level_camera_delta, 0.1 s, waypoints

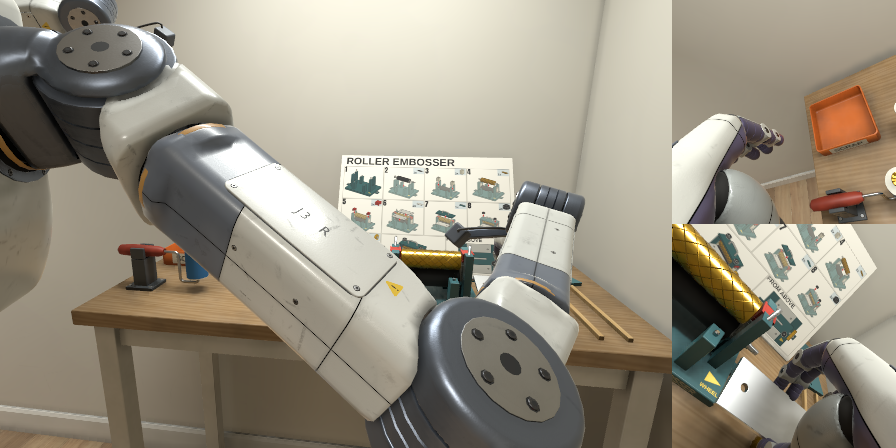R 299 254 622, 24 93 27, 12 -31 94, 43, tips 15 17 124, 24 75 125, 6 75 125, -10 41 57, -21 41 52. L -376 29 759, 0 100 0, 16 0 -99, 96, tips 15 12 123, 21 -106 124, 4 -106 125, -13 -107 122, -28 -104 102. Base. Camera 335, 0 24 97, 100 -1 0

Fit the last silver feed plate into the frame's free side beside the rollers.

R420480520517500499486t502521495i499489498m500488497r499501499l500501499 L500500500 B500500500
